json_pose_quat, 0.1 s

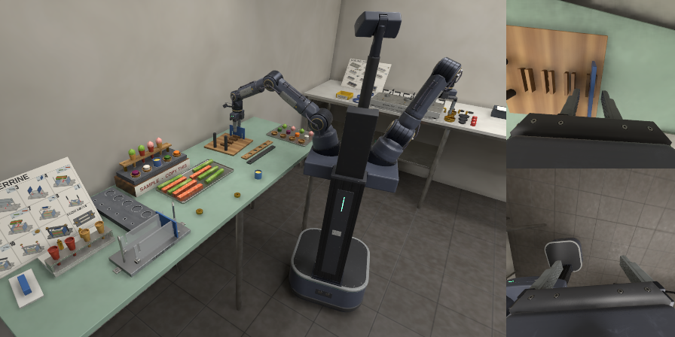R 386 -405 315, 0 0 -100, 0 -100 0, 110. L 199 747 74, 0 0 -100, 99 -14 0, 40. Base. Camera -1568 21 888, 82 28 -50, 34 -94 3
{"right": {"position": [0.386, -0.405, 0.315], "rotation": [0.000, 1.000, 0.000, -0.001], "gripper": 0.110}, "left": {"position": [0.199, 0.747, 0.074], "rotation": [0.002, -0.757, -0.654, 0.000], "gripper": 0.040}, "base": [0.000, 0.000, 0.000]}

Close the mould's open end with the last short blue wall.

{"left": {"rotation": [0.002, -0.757, -0.654, -0.001], "gripper": 0.000}}
